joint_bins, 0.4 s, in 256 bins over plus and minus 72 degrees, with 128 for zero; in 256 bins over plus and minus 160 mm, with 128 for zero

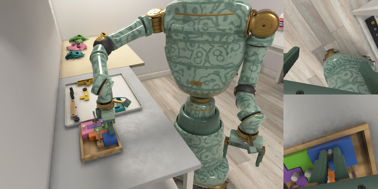R joints 83 38 -90 77 -127 93 -117, 562 -255 821, -1 0 -100, 77 63 0, 11. L joints 12 -4 5 105 48 -137 45, 401 254 709, 0 0 -100, 0 -100 0, 110. Torso joints 292. Base. Camera 1073 196 1373, -75 -42 -51, -45 89 -7

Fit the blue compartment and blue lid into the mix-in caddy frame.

127 127 128 127 128 127 128 0 128 128 128 128 128 128 128 255 128 128 128 128
